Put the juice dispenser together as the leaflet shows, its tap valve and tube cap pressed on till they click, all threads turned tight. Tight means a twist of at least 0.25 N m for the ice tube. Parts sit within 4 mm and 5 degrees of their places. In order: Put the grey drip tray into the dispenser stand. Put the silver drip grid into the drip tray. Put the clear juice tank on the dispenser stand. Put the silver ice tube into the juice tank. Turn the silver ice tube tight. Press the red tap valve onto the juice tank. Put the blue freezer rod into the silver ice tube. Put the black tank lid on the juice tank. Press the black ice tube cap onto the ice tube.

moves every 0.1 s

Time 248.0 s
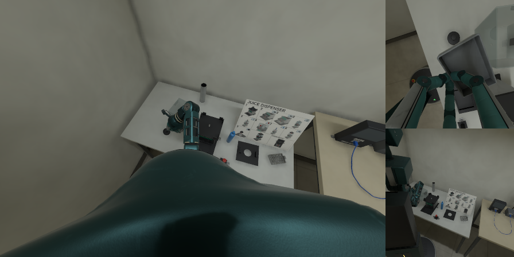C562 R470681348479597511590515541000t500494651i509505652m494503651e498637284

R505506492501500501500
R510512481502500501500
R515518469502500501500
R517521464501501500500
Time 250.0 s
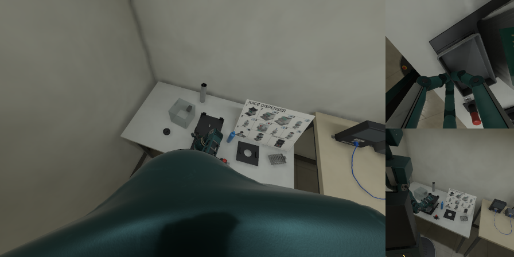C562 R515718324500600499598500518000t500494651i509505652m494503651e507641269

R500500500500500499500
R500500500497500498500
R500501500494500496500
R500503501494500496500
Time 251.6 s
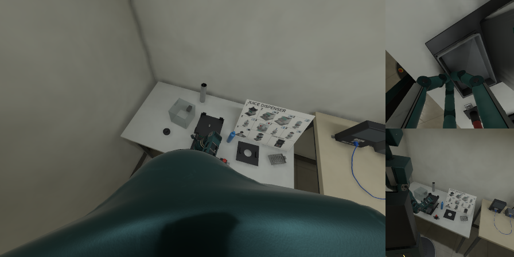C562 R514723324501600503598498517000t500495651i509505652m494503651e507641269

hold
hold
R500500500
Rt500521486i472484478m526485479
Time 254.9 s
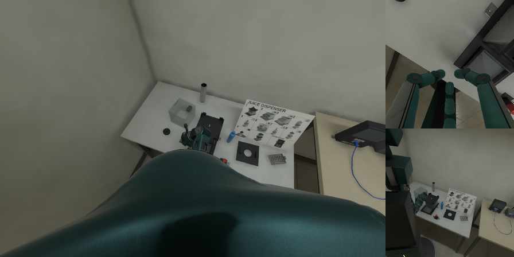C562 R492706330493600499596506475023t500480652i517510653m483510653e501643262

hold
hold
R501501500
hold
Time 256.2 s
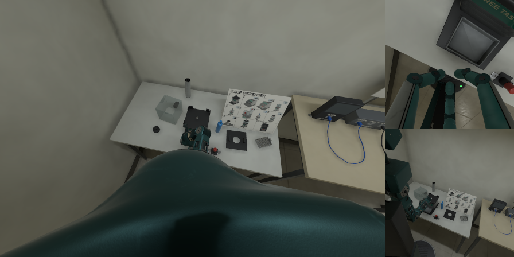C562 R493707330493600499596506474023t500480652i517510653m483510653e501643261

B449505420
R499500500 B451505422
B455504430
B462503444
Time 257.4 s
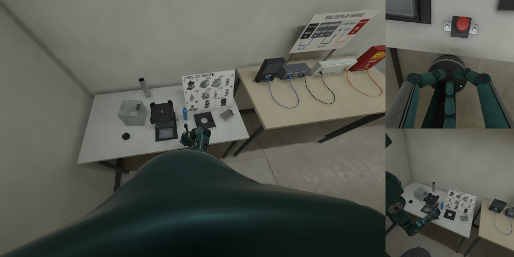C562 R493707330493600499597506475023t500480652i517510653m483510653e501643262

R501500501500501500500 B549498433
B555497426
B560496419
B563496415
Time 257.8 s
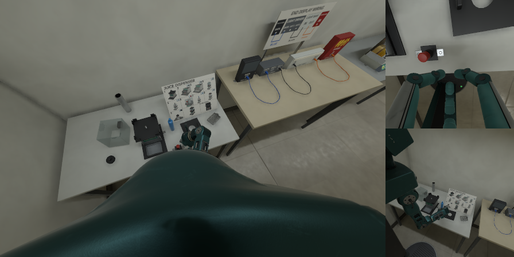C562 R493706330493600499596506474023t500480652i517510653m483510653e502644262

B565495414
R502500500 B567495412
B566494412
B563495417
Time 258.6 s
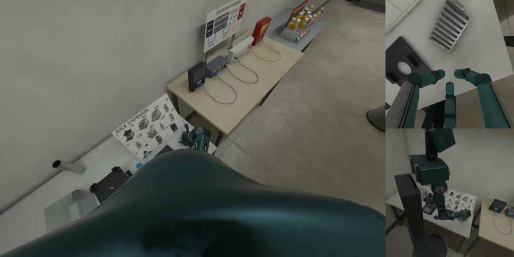C562 R493707330493600499596506474023t500480652i517510653m483510653e501643261

B533498460
B523498473
R499499498 B514499484
hold
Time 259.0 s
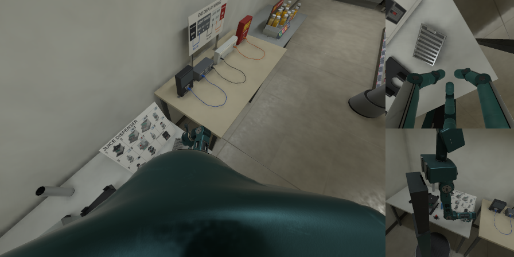C562 R493707330493600499596506474023t500480652i517510653m483510653e501643261

hold
hold
R500500499500499500500
hold
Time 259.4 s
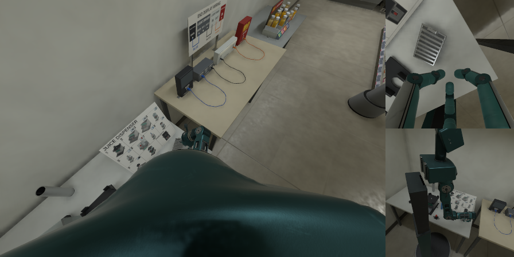C562 R493707330493600499596506474023t500480652i517510653m483510653e501644262

hold
hold
hold
R494499507500505502500
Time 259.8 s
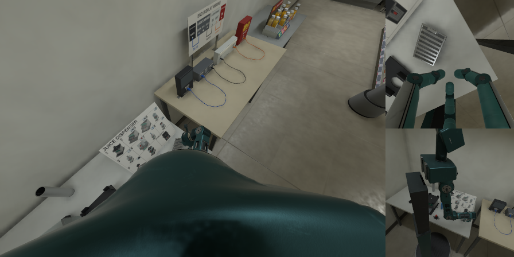C562 R493707330493600499597506475023t500480652i517510653m483510653e501643262

R487498516500510504500
R480498525499516505500
R477498529499519506500
R476498530500520507500
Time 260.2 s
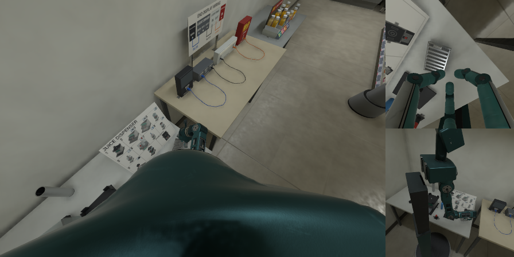C562 R485706339487599499589512456023t500480652i517510653m483510653e501643266

R477498529501519507500
R480501524501517506500
R485504520500514504500
R491508512500508503500
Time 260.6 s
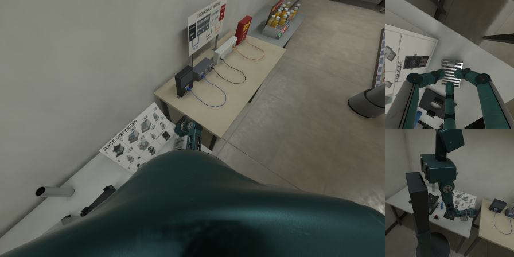C562 R477706349479598503575518436023t500480652i517510653m483510653e500641271

R496510506501504501500
R499508501
hold
hold
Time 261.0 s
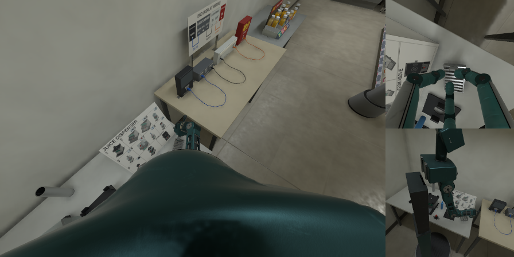C562 R476709351478598505572519434023t500480652i517510653m483510653e499641272

hold
R500500500
R499500500
R498500501
hold
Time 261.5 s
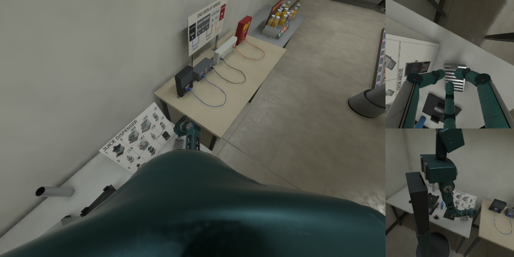C562 R476709351478598505572519434023t500480652i517510653m483510653e499641272

hold
hold
R500508500
R500517501500499501500
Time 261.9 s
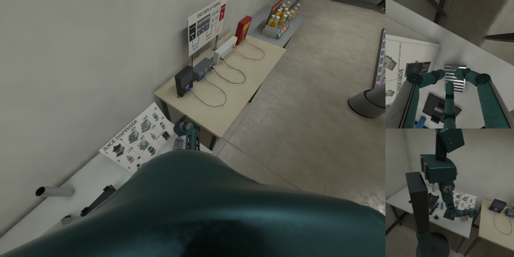C562 R475710351478598505572519434023t500480652i517510653m483510653e499641272

R500522501
R500521501
R500518500
R500514499
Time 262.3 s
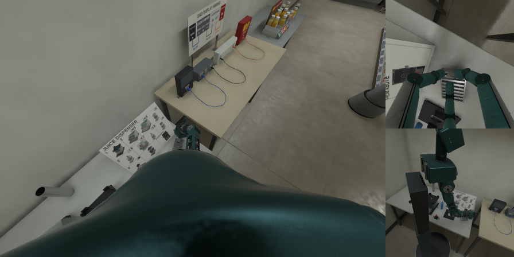C562 R475719351478597504573520434023t500480652i517510653m483510653e499640276

R500508500
hold
hold
hold
Rt500504500i495497500m504497500
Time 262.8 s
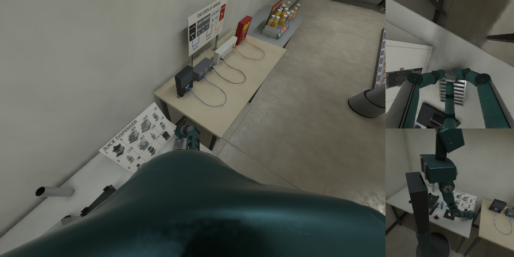C562 R475721351478597505573520434023t500480652i517510653m483510653e499639277

R500501500
Rt500504500m505497500
R500501500t500504501i495497500m505497500
Rt500504501i495497500m500500499
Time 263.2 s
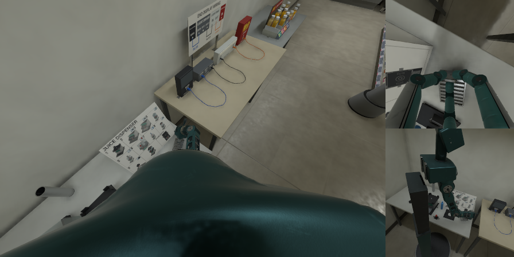C562 R475721351478597505573520434013t500485652i513507653m487508653e499639278

R500501500t500505500i495497499m500500499
Rt500500499i494496499
Rt500507497i492495495m509495496
R500501500t500517490i479488485m523487486
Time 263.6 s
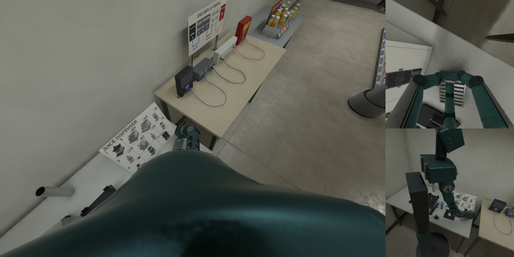C562 R475721351478597505573520434009t500488652i509505653m486508653e499639278

Rt500527483i469482471m534480473
Ri469482472m535480472
Rt500517489i477487481m528484480
Rt500516490i477487482
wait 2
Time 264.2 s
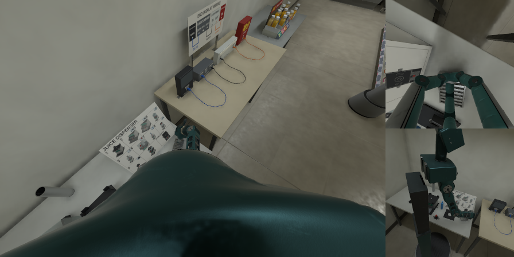C562 R475722351477597505573520434002t500493650i506503651m487508652e499639278

R500492500
R502484498500501500500
R509480492500504500500
R517481483500507500500
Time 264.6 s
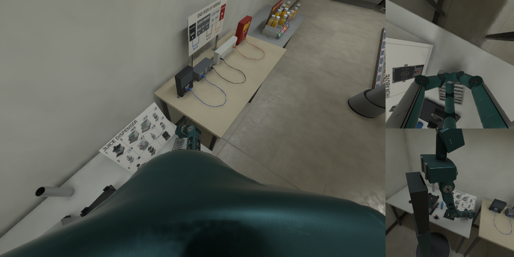C562 R478716349478597506570520432003t500493650i506503651m487508652e500641273

R527481471500512501500t500517489i476486480m530483479
R534481462500516501500t500520486i473484476m533481474
R537480456499517501500t500523484i470483472m535480470
R537479455499518500500t500524483i469482471m537479469
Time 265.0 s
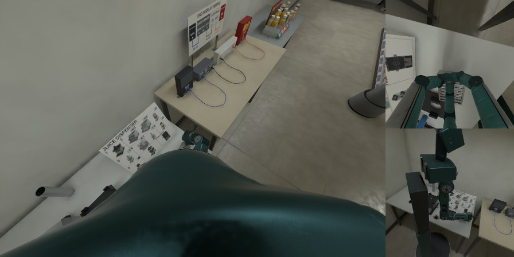C562 R491707334478597511554521418002t500494650i506503651m487508652e499645253

R536479456499518499500
R534480458499518499500
R531481462499516500500
R527483466499515500500
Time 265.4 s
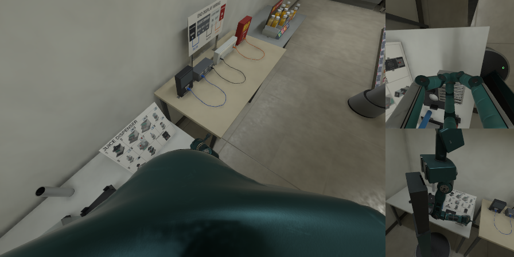C562 R505699317481597515533521408002t500494650i506503651m487508652e492643235

R522485471499512499500
R518488476499510499500
R514491482500508500500
R511494487500506500500
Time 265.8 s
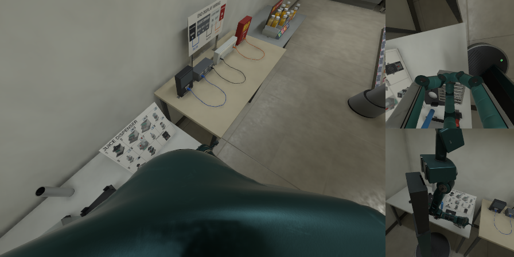C562 R512694308484597518519521404002t500494650i506503651m487508652e485641229

R506497493
R502499498499501500500
hold
hold
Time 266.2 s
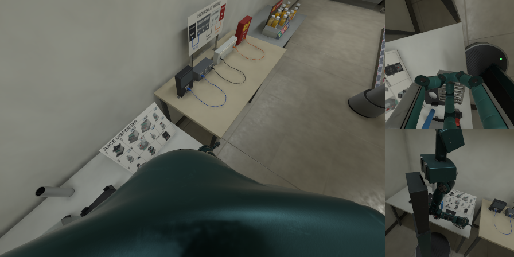C562 R513694307484597518518520404002t500494650i506503651m487508652e483641229

B500500500
B497500502
B491500504
R500499499 B484500505
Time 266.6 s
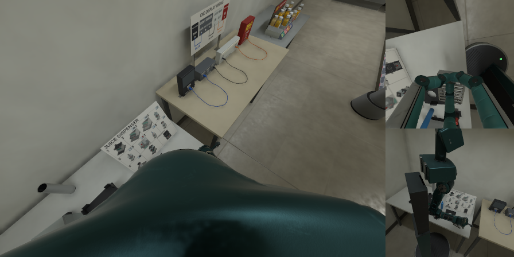C562 R513694307484597517518520404002t500494650i506503651m487508652e483641229

B476500503
B469500504
B463501504
B457501506
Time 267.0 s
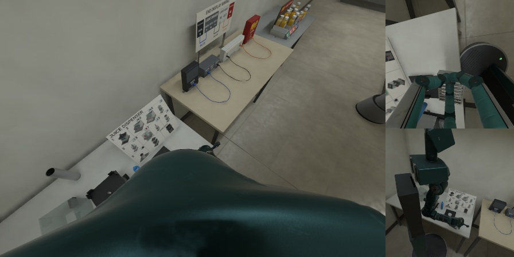C562 R513694307484597517518520404002t500494650i506503651m487508652e483641231

B452501509
B446501514
B441501517
B437501521
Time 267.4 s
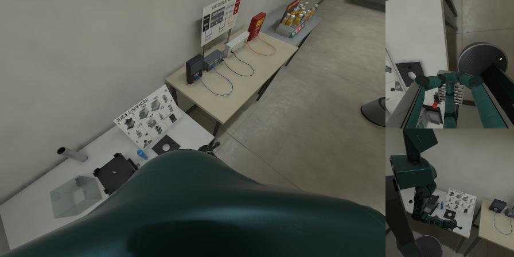C562 R513694307484597517518520404002t500494650i506503651m487508652e483641232

B433501524
B429500527
B426500531
B425500532
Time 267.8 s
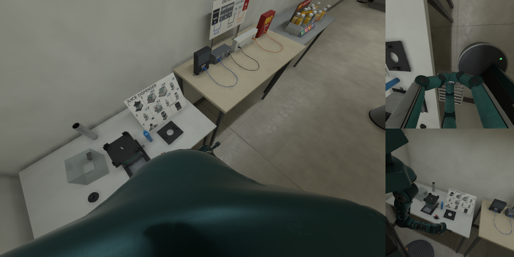C562 R513694307484597517518520404002t500494650i506503651m487508652e483641233

B424499532
B422499535
B422499534
B424499533
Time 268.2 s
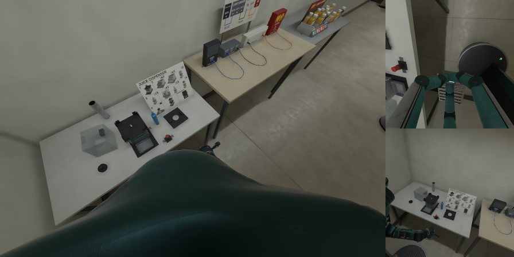C562 R513694307484597518518520404002t500494650i506503651m487508652e483641233

B425499533
B426498532
B429498531
B432499529
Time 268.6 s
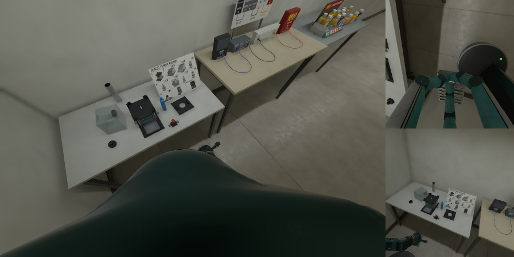C562 R513694307484597518518520404002t500494650i506503651m487508652e483641233

B436499525
B441499525
B445499524
B451499521
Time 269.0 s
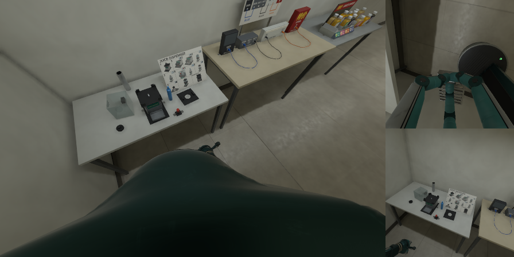C562 R513694307484597518518520404002t500494650i506503651m487508652e483641232

B456499518
B463500515
B469500512
B476500510
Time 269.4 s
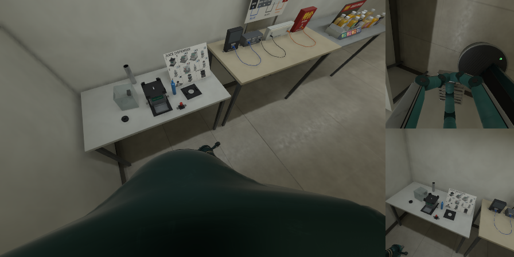C562 R513694308484597518518521404002t500494650i506503651m487508652e483641231

B483500508
B490500504
B498500502
B506500503
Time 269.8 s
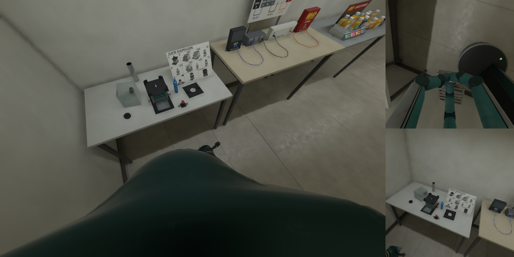C562 R513694308484597518518521404002t500494650i506503651m487508652e483641230

B514500506
B523500511
B532500517
B540501522
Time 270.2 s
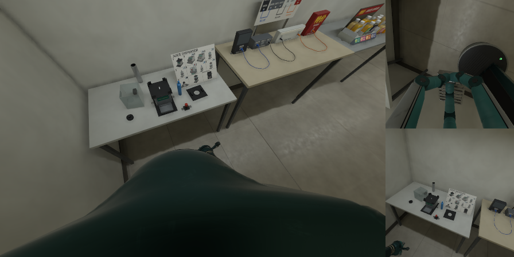C562 R513694308484597518518521404002t500494650i506503651m487508652e483641228

B547501527
B554501530
B560502534
B565502539
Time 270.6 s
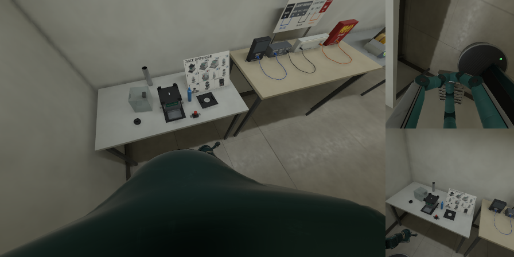C562 R513694307484597518518520404002t500494650i506503651m487508652e483641227

B569502540
B572503542
B574503545
B575503544
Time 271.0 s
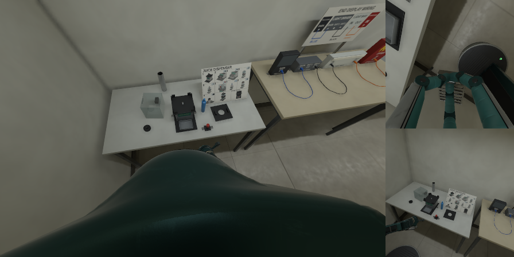C562 R513694307484597517518520404002t500494650i506503651m487508652e483641226

B575503543
B574503544
B572503542
B568503539
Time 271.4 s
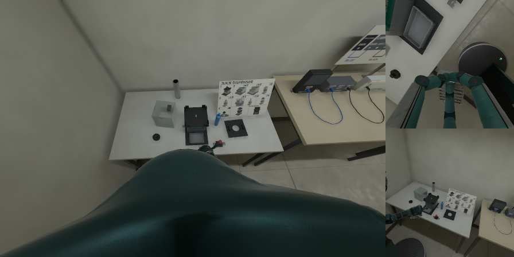C562 R513694307484597517518520404002t500494650i506503651m487508652e484641225

B564502538
B560502534
B554502531
B547502528
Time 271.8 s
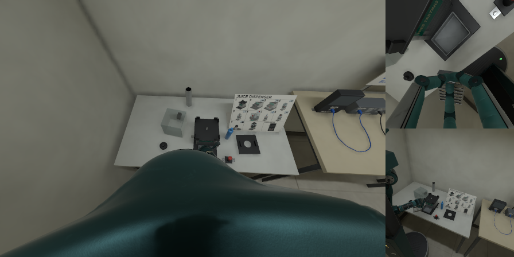C562 R513694307484597517518520404002t500494650i506503651m487508652e484641226

B539501522
B531501516
B522501512
B514501508
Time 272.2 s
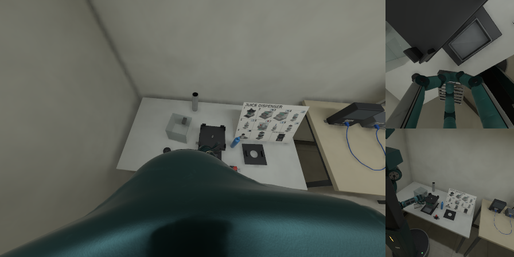C562 R513694307484597517518520404002t500494650i506503651m487508652e483641228

hold
hold
hold
hold
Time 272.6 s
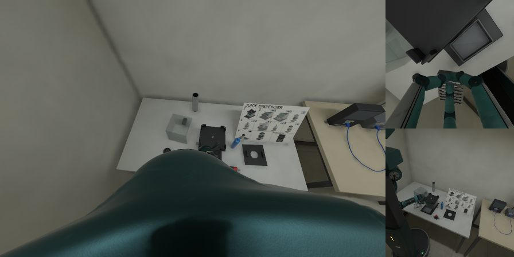C562 R513694307484597518518520404002t500494650i506503651m487508652e483641230

hold
hold
hold
hold
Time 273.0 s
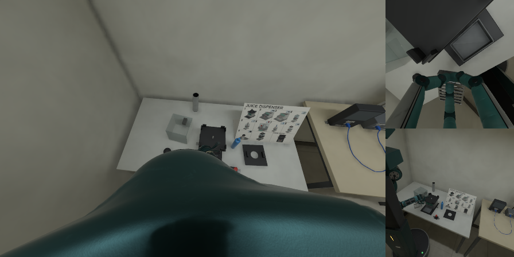C562 R513694307484597517518520404002t500494650i506503651m487508652e483641229

R501499499500501500500 B500500500
R508500498500506500500
R516501497500513500500
R524506495500520500500
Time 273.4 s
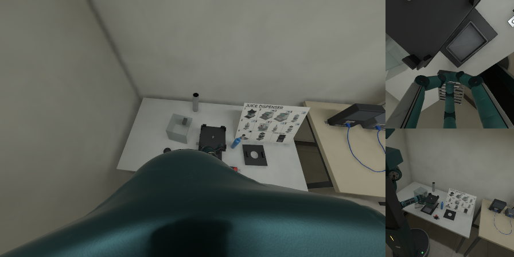C562 R517694306486597519506520402002t500494650i506503651m487508652e482641229

R531511494500524500500
R537518495500528500500
R540522497501531500500
R536522497502530500500
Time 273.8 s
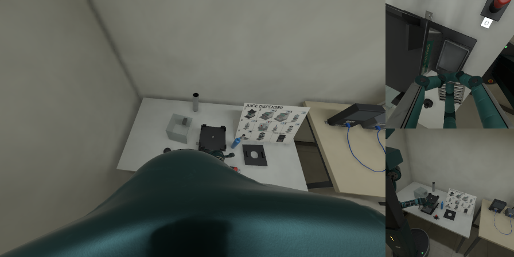C562 R532702305494597524467521408002t500494650i506503651m487508652e480641232

R531520497504526500500
R524517498505521499500
R519515501505517499500
R512511505504511499500
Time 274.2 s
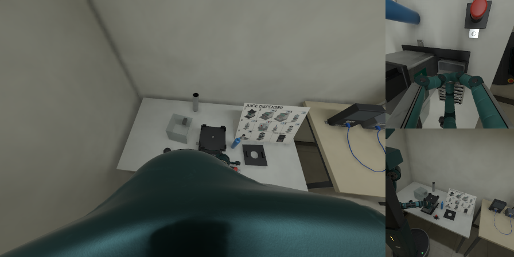C562 R542709305502595531443527422002t500494650i506503651m487508652e480641234

R507508509502506499500
R503504507
R501501504500501500500
hold
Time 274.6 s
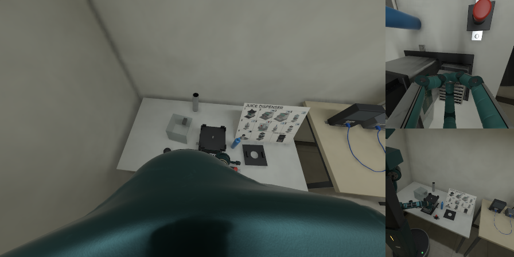C562 R543710307504595532440528425002t500494650i506503651m487508652e482642234

hold
R500499502499498500500
R502499505497497500500
R502501505496497500500
